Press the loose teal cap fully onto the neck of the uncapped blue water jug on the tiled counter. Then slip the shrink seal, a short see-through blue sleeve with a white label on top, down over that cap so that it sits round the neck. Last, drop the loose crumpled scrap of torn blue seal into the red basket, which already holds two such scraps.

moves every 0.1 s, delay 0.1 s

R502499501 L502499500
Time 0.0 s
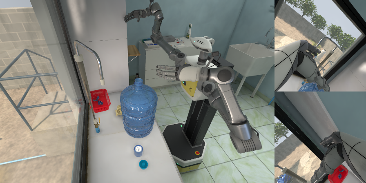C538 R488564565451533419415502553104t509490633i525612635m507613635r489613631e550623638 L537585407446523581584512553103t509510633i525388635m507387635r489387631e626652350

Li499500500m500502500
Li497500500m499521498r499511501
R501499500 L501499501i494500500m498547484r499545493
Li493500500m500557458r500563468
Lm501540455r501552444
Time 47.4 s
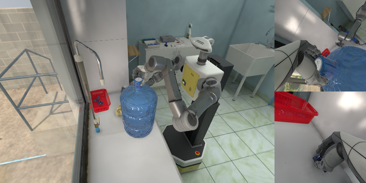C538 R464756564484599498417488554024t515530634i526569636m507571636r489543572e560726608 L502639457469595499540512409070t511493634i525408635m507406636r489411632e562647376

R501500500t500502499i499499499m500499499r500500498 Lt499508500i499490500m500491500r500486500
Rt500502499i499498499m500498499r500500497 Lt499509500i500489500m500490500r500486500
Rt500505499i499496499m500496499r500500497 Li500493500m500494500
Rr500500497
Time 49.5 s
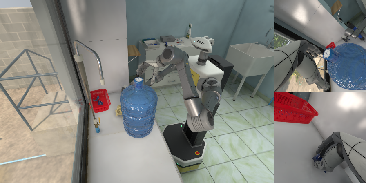C538 R464756564484599498417488554024t515529634i526567636m507570635r489545566e560726608 L515620436470595493560513421095t510505634i525393636m507394636r489393632e575635367

L519495464499488499500
L513496475500492499500
L507497488500496500500
hold
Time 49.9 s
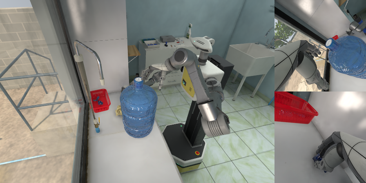C538 R464756564484599498417488554024t515529634i526568636m507570635r489545566e560726608 L521619422472595489571513430095t510505634i525393636m507394636r489393632e589634359

hold
hold
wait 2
R501501500
R502501498
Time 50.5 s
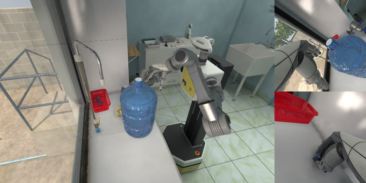C538 R464756564484599498417488554024t515529634i526568636m507570635r489545566e560726608 L521618422472595488571513431095t510505634i525393636m507394636r489393632e590633359

R504500495e498499499
R509500489500499500500
R514500483500498500500
R519500477499497500500
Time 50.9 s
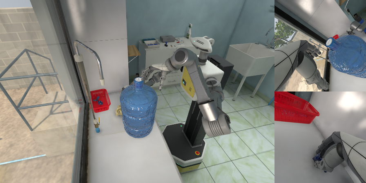C538 R466756561484599498417488554024t515529634i526568636m507571635r489545566e560726607 L521618422472595488571512431095t510505634i525393636m507394636r489393632e590633359

R522499472499495499500
R524500469500494499500e503507490
R525500468500495500500e502507489
R525500467500495500500
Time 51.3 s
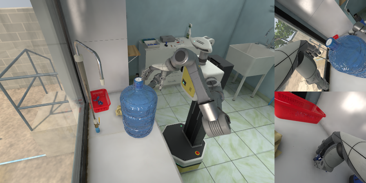C538 R475756549484599497413488548022t515530634i526567636m507570635r489545566e562729604 L521618422472595488571512431095t510505634i525393636m507394636r489393632e590633359

R525500468500494500500
R526500469500494499500
R528500472499495499500
R531500476499496500500e508508490
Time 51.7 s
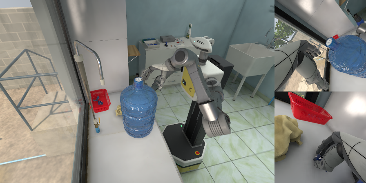C538 R485756536485599496410488541022t515530634i526567636m507570635r489544566e564733599 L521618422472595488571512431095t510505634i525393636m507394636r489393632e590633359

R535500480500497500500e511508493
R537500483500498499500e513508493
R537500484500498499500e514509492
R537500485500498499500e515509492
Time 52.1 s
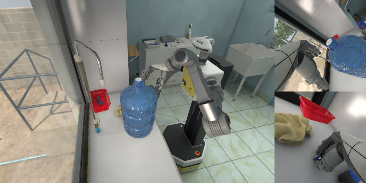C538 R499755528485599495408488538022t515530634i526567636m507570635r489544566e569736595 L521618422472595488571512431095t510505634i525393636m507394636r489393632e590633359

R536500487500498499500e515508493
R535500490e516507494
R533500495e516507496
R531500498
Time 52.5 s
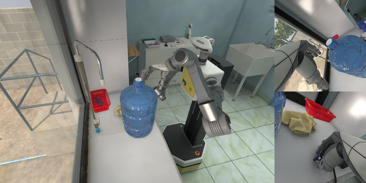C538 R513755522485599494407488536021t515531634i526567636m507570635r489545566e576740592 L521618422472595488571512431095t510505634i525393636m507394636r489393632e590633359

R529500499500501500500e523509494
R522500499e524509492
R515501500i500498499e520507492
R508501501
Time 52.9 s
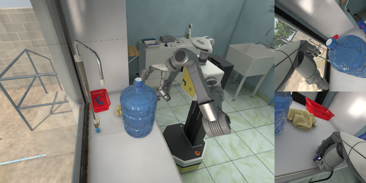C538 R524755522485599495408488537021t515531634i526567636m507570635r489545566e584743590 L521618422472595488571513431095t510505634i525393636m507394636r489393632e590633359

R503500501
hold
hold
R503500501e505502497
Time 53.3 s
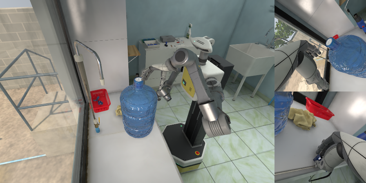C538 R525755522485599495408488537021t515531634i526566635m507569635r489545566e587744589 L521618422472595488571513431095t510505634i525393636m507394636r489393632e590633359

R506500500e511503494
R509500499e515504493
R510500499e515504492
R509500499e515504493
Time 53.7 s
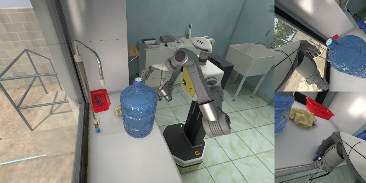C538 R527755521485599495408488536021t515531634i526566635m507570635r489545566e591745587 L521618422472595488571513431095t510505634i525393636m507394636r489393632e590633359

R507500499e514503492
R504499500t500499500i500503500m500501500r500500501e511503493
Rt499492500i500512500m500509500r500499503e510503492
R500498501t498488500i501517500m500514500r500499505e509503492
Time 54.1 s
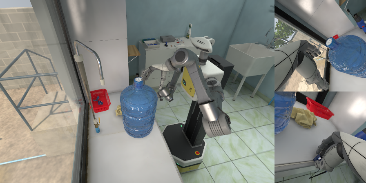C538 R529755521485599495408488537023t515530634i526568635m507570635r489544566e597746584 L521619421472595488571513431095t510505634i525393636m507394636r489393632e590633359

R501497501t498489500i500514500m500512500e510502493
R503496500500497505500e516501499
R504496499500494510500r500500501e521499508
R506496499501491514500e518496521
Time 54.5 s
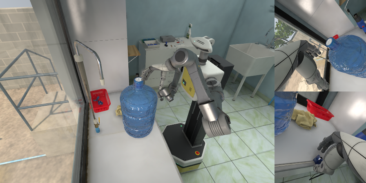C538 R530754520481598494407484534050t513518634i526584635m507584635r489543571e602747582 L521619421472595488571513431095t510505634i525393636m507394636r489393632e590633359

R506496499501489516500
R506498499501488517500
R506499499500488517500
R506500499500488517500
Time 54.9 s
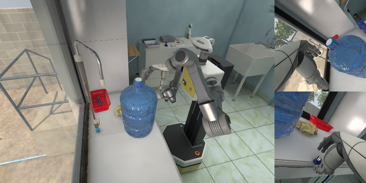C538 R531752519461592492409463520051t513518634i526584635m507584635r489543571e607745592 L521618422472595488571513431095t510505634i525393636m507394636r489393632e590633359

R506501499500488517500e497485536
R506503500500488517500e493484535
R506504500500488517500e491483533
R505506501500488517500e489483530
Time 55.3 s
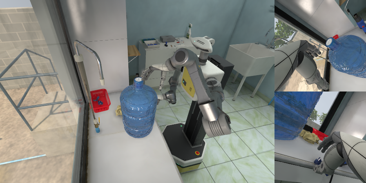C538 R532752518442580486419442505051t513518634i526584635m507584635r489543571e607739606 L521618422472595488571513431095t510505634i525393636m507394636r489393632e590633359

R505507502501488517500e486483527
R505509503501488517500
R505509504501487517500
R503507508500488516500
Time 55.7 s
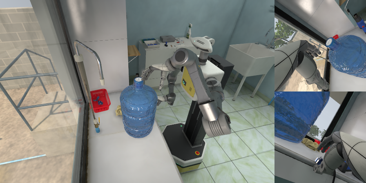C538 R534755518428565476435424491051t513518634i526584635m507584635r489543571e603732617 L521618422472595488571513431095t510505634i525393636m507394636r489393632e590633359

R501506512500489515500
R500504515500491513500
R499502516501493510500
R498500515501496505500
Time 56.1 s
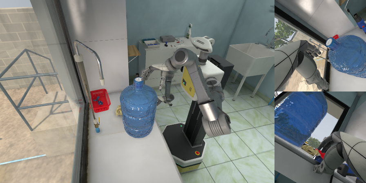C538 R534756523420549466454413483051t513518634i526584635m507584635r489543571e595726625 L521618422472595488571512431095t510505634i525393636m507394636r489393632e590633359

R498499511500498502500
R499499507
hold
hold
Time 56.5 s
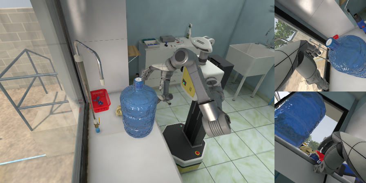C538 R533756527420547464457412481051t513518634i526584635m507584635r489543571e593722629 L521618422472595488571512431095t510505634i525393636m507394636r489393632e590633359

R500500500
Rt500502500i500499500m500498500
R501500500499499501500t501505500i500495500m500495500
R502501500499497502500t501505500
R503501501499496503500t501504500i500496500m500495500
R503502501498496503500t501504500i500496500m500495500
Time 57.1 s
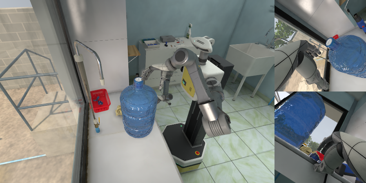C538 R533756526420546462458411481043t514521634i526580635m507580635r489543571e592721629 L521618422472595488571512431095t510505634i525393636m507394636r489393632e590633359

R502502500498496503500i500496500m500495500
R502502500498496503500t501503500i500496500m500495500
R502501500499496503500t501503500i500496500m500495500
R502501501499496503500t501504500i500496500m500495500
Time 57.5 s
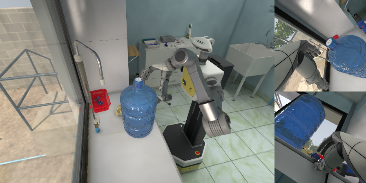C538 R534757526420541456463409481033t514525634i526576635m507574635r489543571e589720630 L521618422472595488571512431095t510505634i525393636m507394636r489393632e590633359

R501500500499497502500i500496500m500495500
R501500500499498501500t501504500i500496500m500495500
Ri500496500m500495500
Rt501504500i500496500m500495500
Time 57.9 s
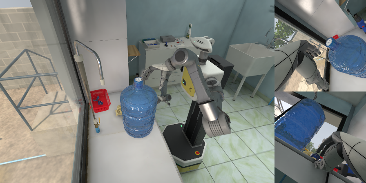C538 R535758526421538453467408481023t515529634i526570635m507567635r489543571e587720630 L521618422472595488571512431095t510505634i525393636m507394636r489393632e590633359

Rt501504500i500496500m500495500
R501499500500500501500t500499500i500496500m500499500
R501500500t500501500i499500500m500498499
Rt500506499i499499499m500496498r500500498
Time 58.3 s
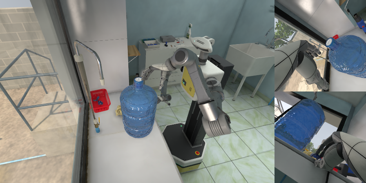C538 R535757526421538452467407481018t515532634i526566635m507564636r489543571e587720630 L521618422472595488571512431095t510505634i525393636m507394636r489393632e590633359

Rt501506499i499500500m500497499r500500497
Rt500504499i500499500r500500497
Rt500503499r500500497
Rt500502499i500498499r500501497
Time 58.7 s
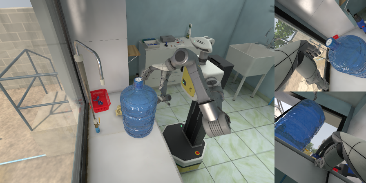C538 R535758526420537452468407481017t516533634i525567636m507565636r489543569e587720630 L521618422472595488571512431095t510505634i525393636m507394636r489393632e590633359

Rt500503499
Rt500503499m499496498
Rt500504499r500500499
Rt500505499
Rt500504499r500501499
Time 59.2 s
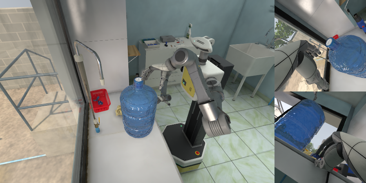C538 R535758526420537452468407481016t516533634i525567635m506564636r489544565e587720630 L521618422472595488571512431095t510505634i525393636m507394636r489393632e590633359

R501498501t500504499r500501499
R501496501
R501496500t499504500r500500499
R501495500t499503500i500498500
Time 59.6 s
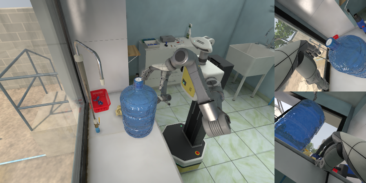C538 R535757526421537452468407481015t516534634i525566635m506563635r489545564e587719630 L521618422472595488571512431095t510505634i525393636m507394636r489393632e590633359

R500495500t499503499m500497499
R500494501t499504499i500498500m500496499
R500494501t499503499
R501494501t498503499
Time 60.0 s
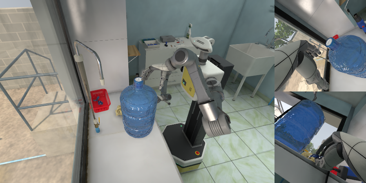C538 R535755526421538452468407481011t516536634i526564635m506562635r489545564e587719631 L521618422472595488571512431095t510505634i525393636m507394636r489393632e590633359

R501493500t498503499i500499500
R500492500t498502500
R498490500t498502500
R496489500
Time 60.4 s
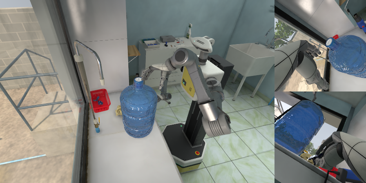C538 R534752526421538452467407481007t517538633i526563635m506559634r489545564e587718632 L521618422472595488571512431095t510505634i525393636m507394636r489393632e590633359

R492486499i500499500m500499500r500500501
R488486499t500500501m501499501r500498508
R484486499t500502501i500496500m501497501
R482488499t500503501m500497501
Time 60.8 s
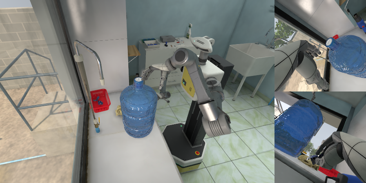C538 R530747526421538452468407481006t516538634i526563635m507558635r489544568e585716633 L521618422472595488571512431095t510505634i525393636m507394636r489393632e590633359

R481491498i500496500m500497500
R483493499t500504498i499500499m500499499
R489496499t501506498i499499499m500499499r500500497
R494497500
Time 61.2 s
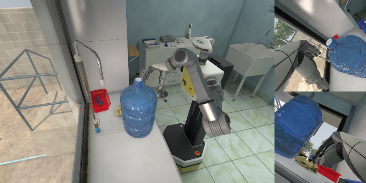C538 R523744525421538452468407481003t517539634i526562635m507556635r489543571e581715633 L521618422472595488571512431095t510505634i525393636m507394636r489393632e590633359

Rt500506498i499495499m500498499r500500497
Rt500505499i499494499r500500497
Rt500505499r500500497
Rt500505499r500501497
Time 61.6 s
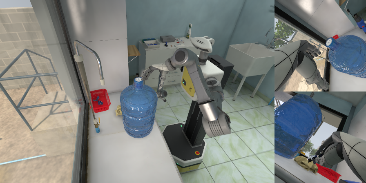C538 R522743525421538452468407481002t517540634i525562636m507555634r489543567e580714633 L521618422472595488571512431095t510505634i525393636m507394636r489393632e590633359

R500499500
R500495500t500506498m500499500r500501498e496495499 L501495500e498497501
R501487500e496487500 L501487500e498489501
R501479500e498480500 L501479500e498481501
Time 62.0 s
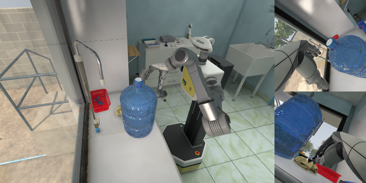C538 R521742525420537452468407481002t517540634i526562636m507555635r489544564e580714633 L521617422472595488571512431095t510505634i525393636m507394636r489393632e590633359

R501473500e499476501 L502473501e497476502
R501472501e499475501 L502472501e497475502
R501475501e499476501 L502475501e498476501
R501477500e500478500 L501477501e499477501
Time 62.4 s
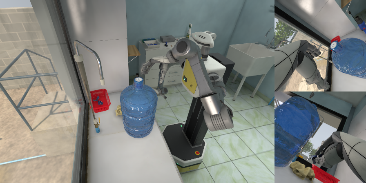C538 R522732525421538452468407481002t517540634i526562636m507555635r489545564e579704633 L521607422472595488571512431095t510505634i525393636m507394636r489393632e589624360

R501478500e500479499 L501477500e499478501
R501479500e499479499 L501479500e499479500
R501485500t500506498r500501500e499481498 L502485500e501483499
Rt500506498
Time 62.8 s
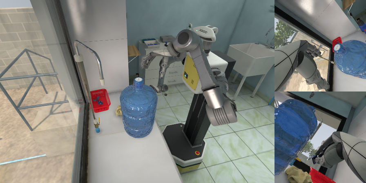C538 R522723525421538452468407481002t517540634i526562636m507555635r489545563e579695633 L521598422472595488571512431095t510505634i525393636m507394636r489393632e590614360

R501498500t500506498m499500500
Rt500506498
Rt500506498i499495498
Rt500506499 L501498501
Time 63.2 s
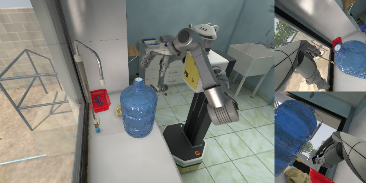C538 R522722525421538452468407481002t517540634i526562636m506555635r489545563e579693633 L521598422472595488571512431095t510505634i525393636m507394636r489393632e590612359

R500499501t499505499m501500500
R497499502500502499500t499504499i499496499r500499501
R492499503499504499500t499505499
R486499505499507499500t499505499
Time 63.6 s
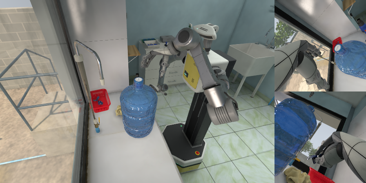C538 R520722526420538454466408482002t517540635i526562636m507555635r489545564e579693633 L521597422472595488571512431095t510505634i525393636m507394636r489393632e590612359

R479499508499511498500t499505498r500500501
R472499510498515497500t499505498
R467499511498517497500t499505498
R465498511498517497500t499506498i499495498
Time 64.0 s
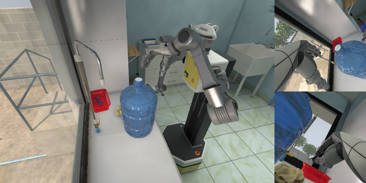C538 R510722529415540466461408490002t517540634i525562636m507555635r489545565e581697630 L521597422472595488571512431095t510505634i525393636m507394636r489393632e590612359

R464498511498518497500t499506498r500500499
R464498512497518497500t499506498e496518477
R464498512497518497500t499506498e493517475
R464498512498518497500t499506498
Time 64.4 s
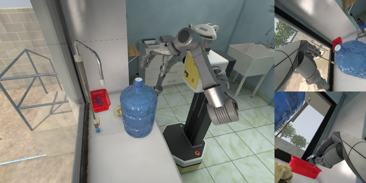C538 R495722535411543486456410503002t517540634i525562636m507555635r489545564e581704622 L521597422472595488571512431095t510505634i525393636m507394636r489393632e590612359

R463498510498518496500t499506498
R461497507498516495500t499506498r500501499
R458497503497515493500t499506498
R454497497496512491500t499506498e472510463
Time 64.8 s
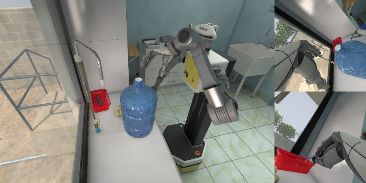C538 R479722539413548505453413516002t517540634i525562636m507555635r489545564e577710611 L521597422472595488571512431095t510505634i525393636m507394636r489393632e590612359

R450497492495510490500t499506498e467506461
R448497489494509488500t499506499e464502459
R448497487493509487500t499505499e463498456
R448496486493508487500t499506498e461494455
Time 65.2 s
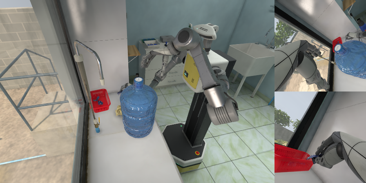C538 R458722536422562512444423530002t517540634i525562636m507555635r489546563e565713596 L521597422472595488571512431095t510505634i525393636m507394636r489393632e590612359

R447496486494507487500t499506498e459490455
R447496487494507487500t499506498e458485454
R447496487494508487500t498506498e457479453
R447496487493508488500t498505498e458473451
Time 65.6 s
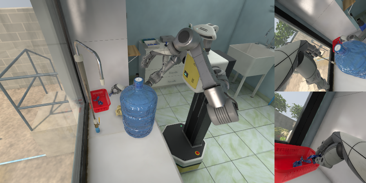C538 R437723531436576514435438543002t517540634i525562636m507555635r489546563e549709578 L521597421472595488571512431095t510505634i525393636m507394636r489393632e590612359

R450498487494507488500t498505498e460468452
R455503489495506490500t498506498
R463508491496504492500t498506498
R472515494497503495500t498506498
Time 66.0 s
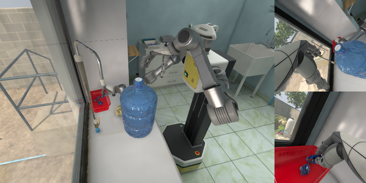C538 R417724526451586513431452554002t517540634i525562636m507555635r489546563e533698560 L521597421472595488571512431095t510505634i525393636m507394636r489393632e590612359

R480520496t498506498
R487521498t498506499
R491518499499500500500t498506499
R495512500t498506498
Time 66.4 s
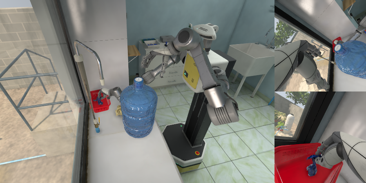C538 R409733524454588513431455556002t517540634i525562636m507555635r489546563e527689548 L521597421472595488571512431095t510505634i525393636m507394636r489393632e590612359

R498507500t498506498
R500503501t498506498
Rt498506498
Rt498506498
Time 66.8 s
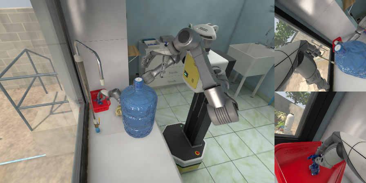C538 R407736524454588513431456557002t517540634i525562636m507555635r489546563e526687543 L521597421472595488571513431095t510505634i525393636m507394636r489393632e590612359

Rt498506498
Rt498506498
Rt498506498
R502498502t498506498
Rt498506498
Rt498506498
Rt498506498
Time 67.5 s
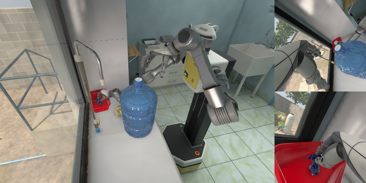C538 R407736524454588512431456557002t517540634i525562636m507555635r489546563e526687544 L521597421472595488571513431095t510505634i525393636m507394636r489393632e590612359

Rt498506498
Rt498505498
Rt499502499i500498499
Rt500500501i500501500
Rt500499500m500501500
hold
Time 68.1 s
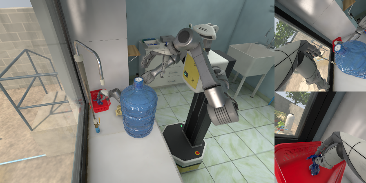C538 R407736524454588512431456557003t517539634i526562636m507555635r489546563e526687544 L521597421472595488571513431095t510505634i525393636m507394636r489393632e590612359

Rt500499499i500501500m500502500
Rt500498500i500502500m500503500
Rt499495500i500505500m500507500r500500501
Rt499492500i500508500m500513500r500499504
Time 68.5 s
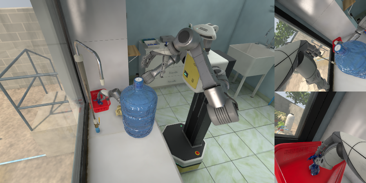C538 R407736524454588512431456557006t516538634i526564636m507557635r489546563e526687544 L521597421472595488571513431095t510505634i525393636m507394636r489393632e590612359

Rt498490500i500510500m500514501r500499505
Rt498489500i500510500m500514501r500499505
Rt498489500i500510500m500512500r500499504
Rt498489500i500510500m500511500
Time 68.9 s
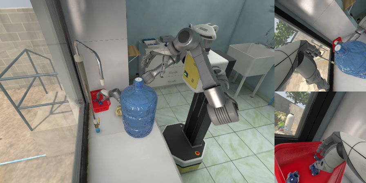C538 R407736524454588512431456557031t515527634i526575636m507573635r489544568e526687544 L521597421472595488571513431095t510505634i525393636m507394636r489393632e590612359

Rt498489500i500511500m500511500
Rt498489500i500511500m500511500
Rt498490500i500510500m500510500
Rt499495500i500505500
